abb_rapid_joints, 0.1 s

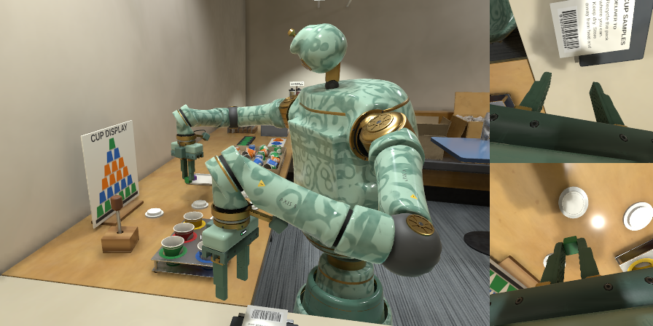R joints 78 64 -65 113 124 -121 47, 458 -324 128, 0 0 -100, -65 76 0, 19. L joints 63 57 -43 109 129 -139 45, 472 336 133, 1 0 -100, 75 66 0, 57. Torso joints 272. Base. Camera 610 872 518, -28 -92 -28, -96 29 -1
T_ROB_R: MoveAbsJ [78.1,63.6,-65.3,112.5,124.0,-121.2,47.5], vmax, fine, tool0;
T_ROB_R: g_MoveTo 19.4;
T_ROB_L: MoveAbsJ [62.8,57.5,-43.1,108.6,128.7,-139.2,45.1], vmax, fine, tool0;
T_ROB_L: g_MoveTo 57.0;
Set_torso [272.0];
Set_base [0.0,0.0,0.0];

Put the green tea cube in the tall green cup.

T_ROB_R: MoveAbsJ [81.1,54.6,-68.2,110.6,124.5,-123.0,52.4], vmax, fine, tool0;
T_ROB_R: g_MoveTo 15.4;
T_ROB_L: MoveAbsJ [62.7,57.5,-43.0,108.6,128.6,-139.2,45.0], vmax, fine, tool0;
